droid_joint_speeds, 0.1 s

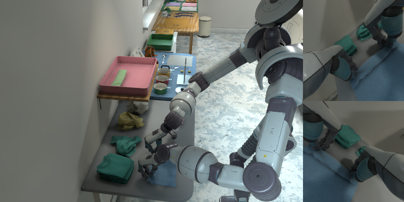R joints 60 12 -79 91 13 -78 70, 624 182 780, -2 -1 -100, 99 14 -2, 0, tips 21 44 155, 30 61 154, 5 61 155. L joints 39 60 -50 104 37 -46 35, 627 347 776, -2 2 -100, -98 20 2, 0, tips 22 -46 154, 31 -66 156, 6 -65 155. Torso joints 535. Base. Camera 456 1285 1892, 13 -82 -56, -99 -15 -1

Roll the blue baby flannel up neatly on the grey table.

[-0.12, 0.07, -0.23, 0.28, -0.88, -0.06, 0.34, 1.00, 0.000, 0.000, 0.000, 0.000, 0.000, 0.000, 0.000, 0.000, 0.000, -0.64, 0.08, 0.39, 0.31, -1.21, 0.43, 0.75, 1.00, 0.000, 0.000, 0.000, 0.000, 0.000, 0.000, 0.000, 0.000, 0.000, 0.000, 0.000, 0.000, 0.00]
